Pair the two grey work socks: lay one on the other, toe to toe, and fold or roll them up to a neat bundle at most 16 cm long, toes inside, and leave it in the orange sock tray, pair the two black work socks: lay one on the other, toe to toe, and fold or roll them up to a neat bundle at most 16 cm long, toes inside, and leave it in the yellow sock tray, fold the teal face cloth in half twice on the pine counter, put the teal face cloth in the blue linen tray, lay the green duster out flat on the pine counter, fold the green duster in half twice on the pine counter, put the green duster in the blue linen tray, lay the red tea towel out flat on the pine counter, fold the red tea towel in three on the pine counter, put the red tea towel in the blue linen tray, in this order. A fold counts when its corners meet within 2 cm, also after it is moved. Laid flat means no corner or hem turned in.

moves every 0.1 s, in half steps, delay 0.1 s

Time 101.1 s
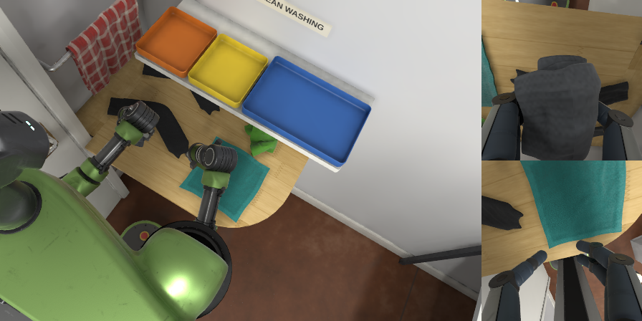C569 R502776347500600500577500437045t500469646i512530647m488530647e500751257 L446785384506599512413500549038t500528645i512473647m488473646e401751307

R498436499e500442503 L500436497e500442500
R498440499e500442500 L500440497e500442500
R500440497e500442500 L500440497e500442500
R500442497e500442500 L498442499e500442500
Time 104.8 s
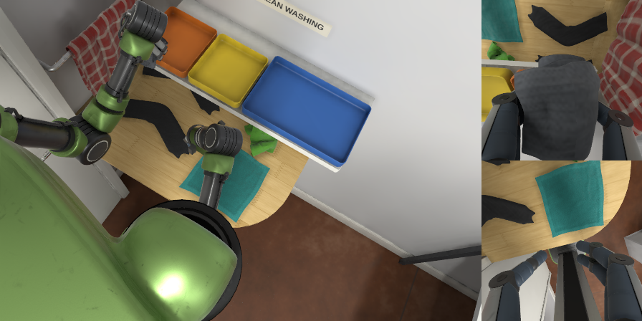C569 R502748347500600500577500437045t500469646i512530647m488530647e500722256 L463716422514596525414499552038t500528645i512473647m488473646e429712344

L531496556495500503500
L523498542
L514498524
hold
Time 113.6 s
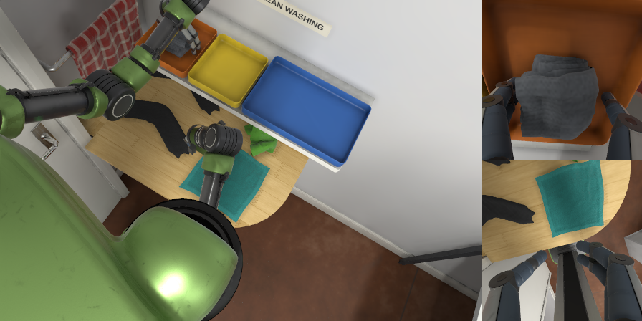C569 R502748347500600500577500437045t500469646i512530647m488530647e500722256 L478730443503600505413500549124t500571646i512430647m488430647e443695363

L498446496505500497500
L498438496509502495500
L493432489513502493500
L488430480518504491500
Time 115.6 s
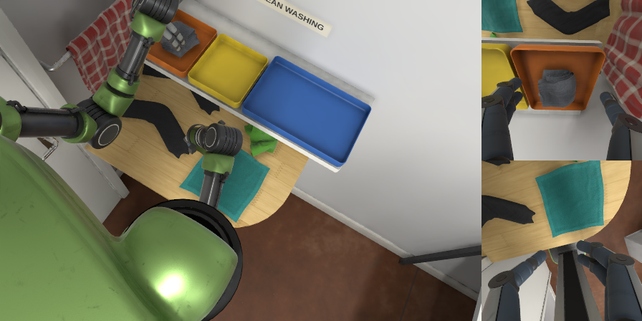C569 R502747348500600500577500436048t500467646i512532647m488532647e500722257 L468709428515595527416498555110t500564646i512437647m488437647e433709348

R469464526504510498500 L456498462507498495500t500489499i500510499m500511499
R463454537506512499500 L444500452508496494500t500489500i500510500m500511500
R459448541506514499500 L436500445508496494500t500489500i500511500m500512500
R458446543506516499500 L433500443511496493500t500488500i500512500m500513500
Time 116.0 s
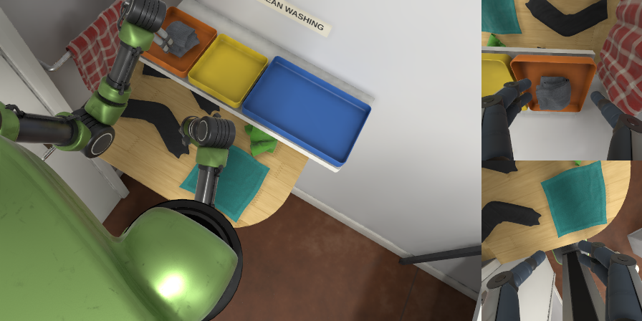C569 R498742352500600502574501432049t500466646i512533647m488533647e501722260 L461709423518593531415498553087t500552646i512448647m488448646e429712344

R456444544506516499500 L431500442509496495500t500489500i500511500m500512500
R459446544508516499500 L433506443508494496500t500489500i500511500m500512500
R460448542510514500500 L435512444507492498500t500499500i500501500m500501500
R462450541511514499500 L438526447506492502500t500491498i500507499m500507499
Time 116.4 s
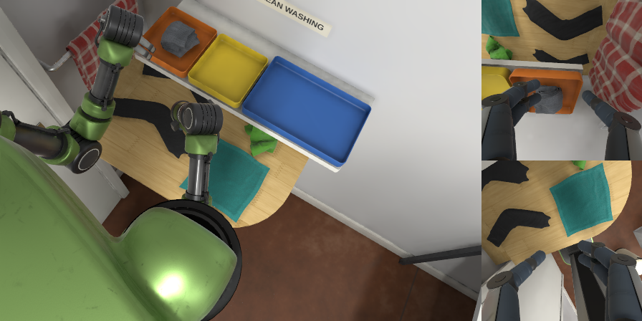C569 R490733360501600506567504426050t500466646i512533647m488533647e500721269 L450710414519591536414498551060t500539646i512461647m488463647e419718332

R463452539511512499500 L439536448506492502500t500496500i500503500m500503500
R468456536510512500500 L444544455505492504500t500495500i500505500m500504500
R472462531510510500500 L449546458505492504500t500494500i500505500m500505500
R478470524507508501500 L460540467t500483496i500514498m500513498
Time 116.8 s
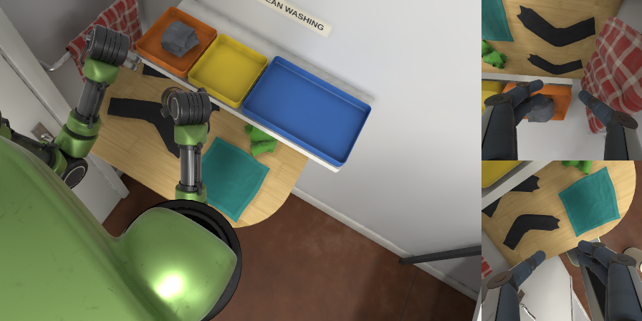C569 R486726366502599510562507422050t500466646i512533647m488533647e499720273 L442715407517590540412496547052t500534645i512465647m488466646e412720323

R485478519506506499500 L470532473503496503500t500501500i500502500m500501500
R491486511 L483518483m500497501
Lm500494501
Li500497500
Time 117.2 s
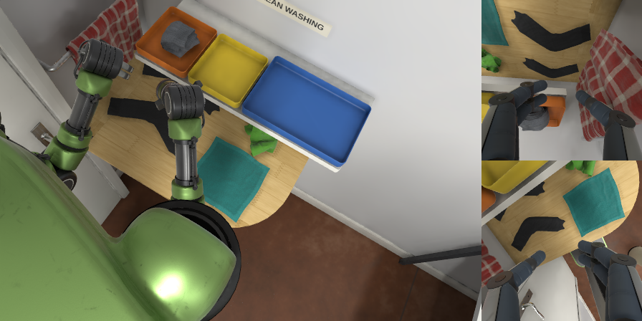C569 R483723369502599513560509420050t500466646i512533647m488533647e498719277 L437720404515590541411494545046t500532645i512469646m488469646e407722314

R500498497 L500500497500498500500
hold
hold
hold
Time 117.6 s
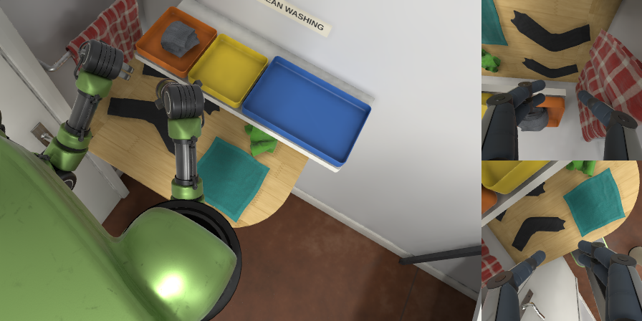C569 R483723369502599513560509420050t500466646i512533647m488533647e498719277 L437720404515590541411494544050t500534645i512467646m488467647e406722314

hold
hold
R501500496
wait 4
R500504497 L500504497
R500510497e500512500 L500510497e498510499
R500522497e500522500 L500522497e498522499
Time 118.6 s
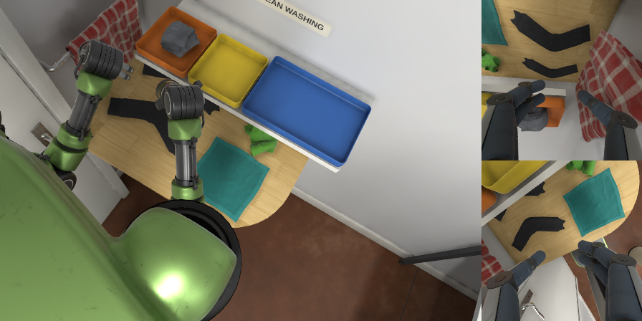C569 R483724369502599513560509420050t500466646i512533647m488533647e498719277 L437721404515590541411494544050t500534645i512467646m488467647e406722313

R500532497e500536500 L500532497e500536500
R500544497e500546500 L500544497e500546500
R500554497e501552498 L500554497e498552499
R500564497e499556494 L500564497e497556495
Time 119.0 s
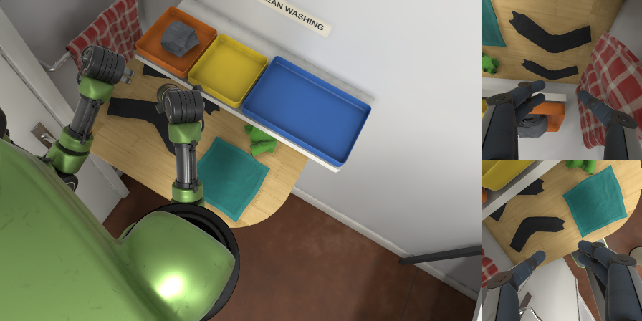C569 R483729369502599513560509420050t500466646i512533647m488533647e498723277 L437726404515590541411494544050t500534645i512467646m488467647e406726313

R500564497e501558496 L500564497e497556495
R500560497e500558497 L500560497e498556499
R500558497e501558498 L500558497e498558499
R500558497e500558500 L500556497e500558500
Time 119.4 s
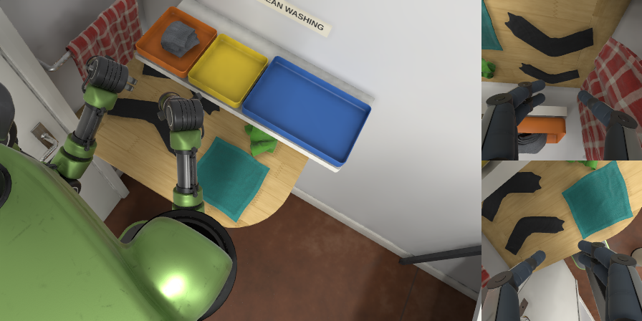C569 R483739369502599513560509420050t500466646i512533647m488533647e499732276 L437736404515590541411494544050t500534645i512467646m488467647e406734312

R500556497e500558500 L500554497e502558501
R500556497e500558500 L501554498e502558501
R500554497e500556503 L501554498e502558501
R500556497e500558500 L500556497e500558500
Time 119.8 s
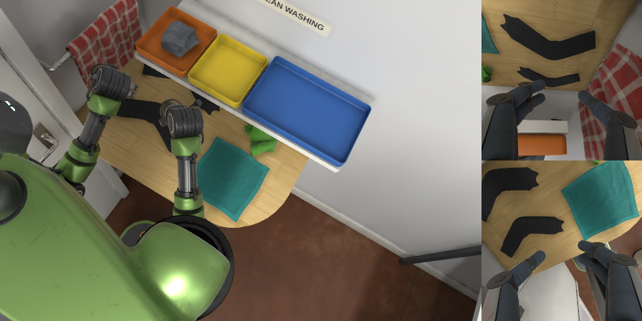C569 R483748369502599513560509420050t500466646i512533647m488533647e499741276 L437745404515590541411494544050t500534645i512467646m488467647e406743312

R500554497e500558503 L500556497e500558500
R501556498e500558500 L500558497e500558500
R501556498e500558500 L500556497e500558500
R501556498e500558500 L500554497e502558501
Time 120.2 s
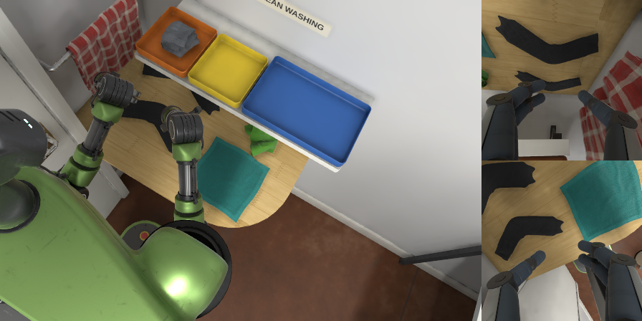C569 R483758369502599513560509420050t500466646i512533647m488533647e499752276 L437755404515590541411494544050t500534645i512467646m488467647e406754312

R500558497e500558500 L500556497e500558500
R500556497e500558500 L500554497e502558501
R500556497e500558500 L500556497e500558500
R498554499e500558503 L500554497e502558501
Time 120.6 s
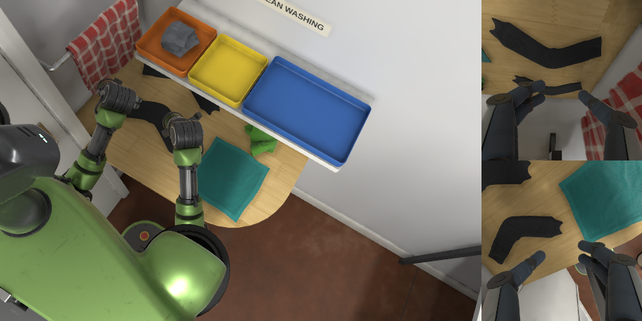C569 R483767369502599513560509420050t500466646i512533647m488533647e499761276 L437764403515590541411494544050t500534645i512467646m488467647e406763312

R498554499e500558503 L501556498e502558501
R498556499e500558500 L501556498e502558501
R500556497e500558500 L501556498e500558500
R500556497e500558500 L500554497e500558500
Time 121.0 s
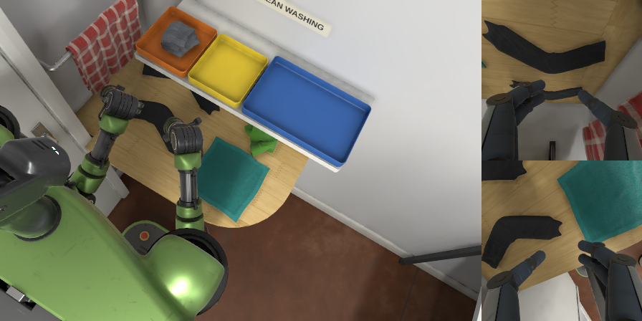C569 R483775369502599513560509420050t500466646i512533647m488533647e499768276 L437772404515590541411494544050t500534645i512467646m488467647e406770312

R500556497e500558500 L500554497e500558500
R500554497e500558500 L500554497e500558500
R501556498e500558500 L498556499e500558500
R501556498e500558500 L498556499e500558500
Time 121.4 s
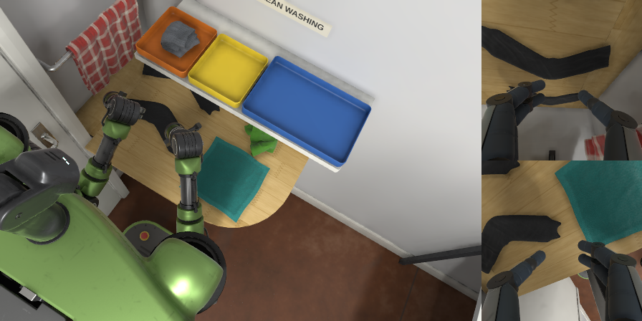C569 R483783369502599513560509420050t500466646i512533647m488533647e499777276 L437781403515590541411494544050t500534645i512467646m488467647e406779312

R501556498e500558500 L498556499e500558500
R500550497e500556503 L500550497e502558504
R500542497e499556507 L501542498e505556507
R500532497e499544507 L501532498e505546507
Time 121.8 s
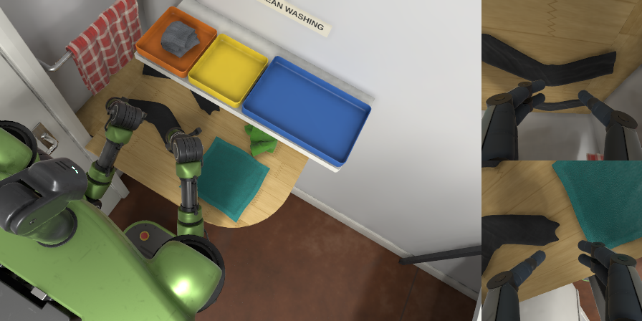C569 R483793369502599513560509420050t500466646i512533647m488533647e499788276 L437790403515590541411494544050t500534645i512467646m488467647e406790313

R498520499e501528506 L501520498e503530505
hold
R500504497 L500504497
hold
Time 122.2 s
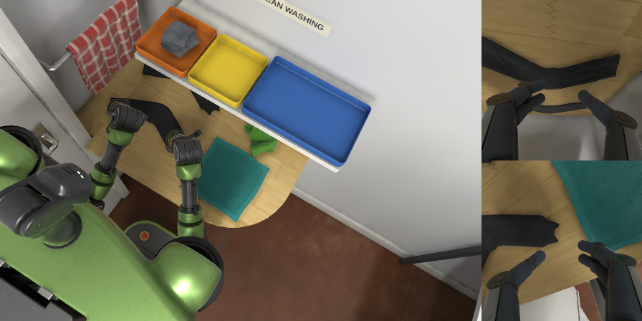C569 R483795369502599513560509420050t500466646i512533647m488533647e498791277 L437793404515590541411494544050t500534645i512467646m488467647e406794314

hold
B503500500
B513501501
B526501503
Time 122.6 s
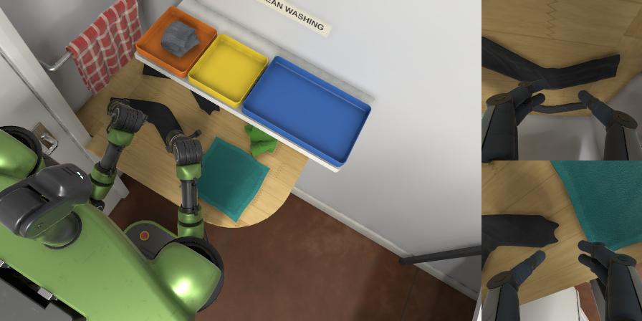C569 R484795370503599514560509420050t500466646i512533647m488533647e499791279 L437792404515590542411494544050t500534645i512467646m488467647e407794315

B532501504
B528501503
B515501501
hold
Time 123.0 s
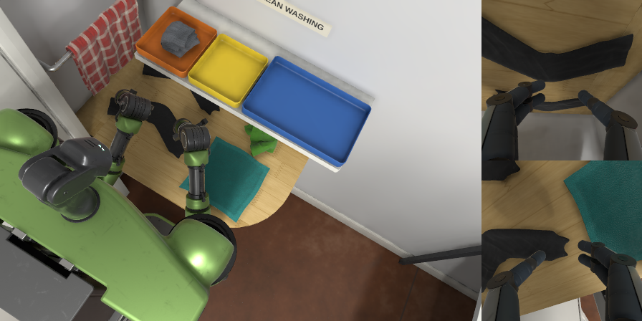C569 R489796382502599513560509421050t500466646i512533647m488533647e504791289 L442794417514590541410494544050t500534645i512467646m488467647e412794325

hold
hold
hold
hold
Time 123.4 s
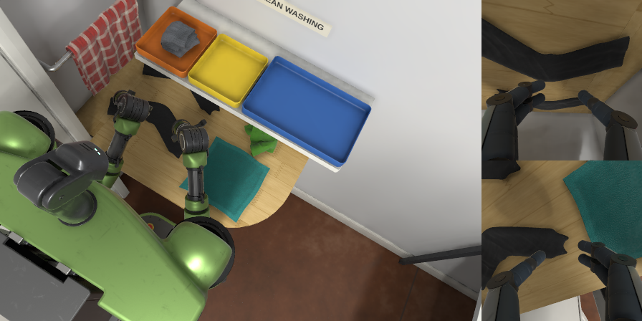C569 R487795379503599514561509421050t500466646i512533647m488533647e504792288 L440792413514590542410494544050t500534645i512467646m488467647e411794324

hold
hold
hold
hold
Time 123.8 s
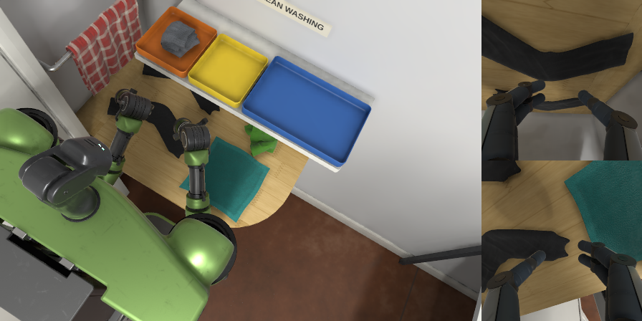C569 R488796380502599513560509421050t500466646i512533647m488533647e504791288 L441793415514590541410494544050t500534645i512467646m488467647e412794324

hold
hold
R502504501 L499504504
R500508503 L498510512500498500500
